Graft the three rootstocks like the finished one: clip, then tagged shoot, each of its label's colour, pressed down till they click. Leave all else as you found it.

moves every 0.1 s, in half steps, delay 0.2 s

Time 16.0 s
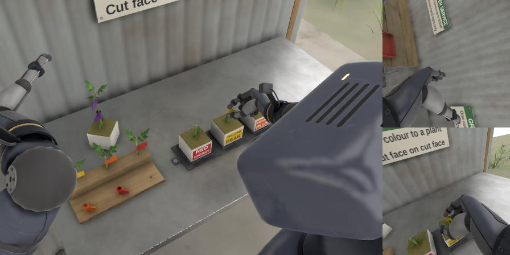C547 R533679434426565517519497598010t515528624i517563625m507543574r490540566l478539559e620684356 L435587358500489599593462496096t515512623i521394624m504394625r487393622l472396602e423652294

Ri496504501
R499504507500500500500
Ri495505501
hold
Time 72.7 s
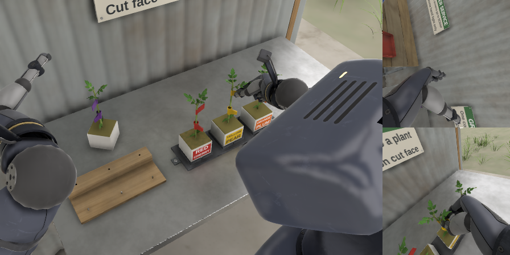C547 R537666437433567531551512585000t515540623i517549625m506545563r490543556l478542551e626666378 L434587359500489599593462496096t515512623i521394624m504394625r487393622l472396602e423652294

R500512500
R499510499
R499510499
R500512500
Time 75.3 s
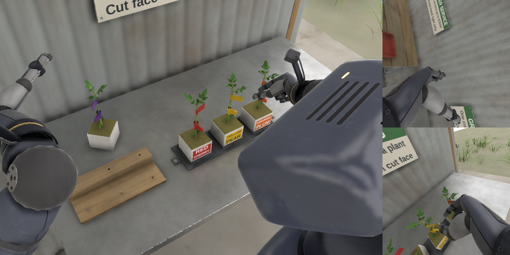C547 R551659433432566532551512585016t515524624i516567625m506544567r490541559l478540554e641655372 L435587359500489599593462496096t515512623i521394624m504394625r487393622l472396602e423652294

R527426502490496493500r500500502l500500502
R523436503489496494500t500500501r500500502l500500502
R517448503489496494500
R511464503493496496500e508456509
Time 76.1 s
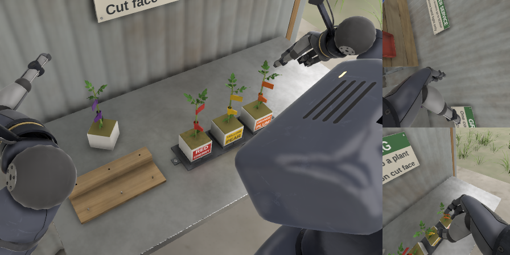C547 R560634434436575520548518586025t515519625i515575625m506543574r490541565l478540559e645633380 L434587359500489599593462496096t515512623i521394624m504394625r487393622l472396602e423652294

hold
hold
R499500499
hold
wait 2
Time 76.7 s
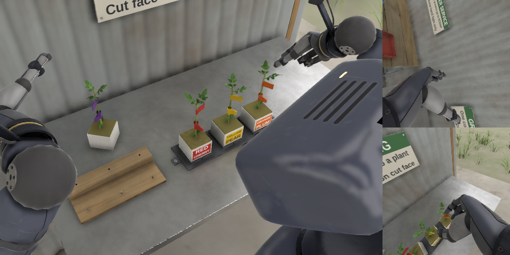C547 R560634434436575520548519586025t515519625i515575625m506543574r490541566l479539560e645634380 L434587359500489599593462496096t515512623i521394624m504394625r487393622l472396602e423652294

hold
hold
hold
hold
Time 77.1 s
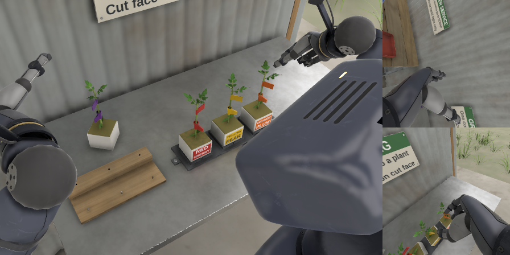C547 R560634434436575520548518586025t515519625i515575625m506543574r490541566l479539560e645633380 L434587359500489599593462496096t515512623i521394624m504394625r487393622l472396602e423652294

hold
hold
hold
hold
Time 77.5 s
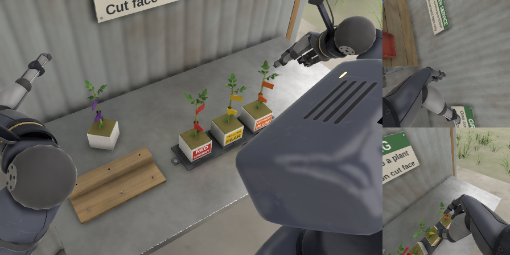C547 R560634434436575520548518586025t515519625i515575625m506543574r490541566l479539560e645633380 L434587359500489599593462496096t515512623i521394624m504394625r487393622l472396602e423652294

done
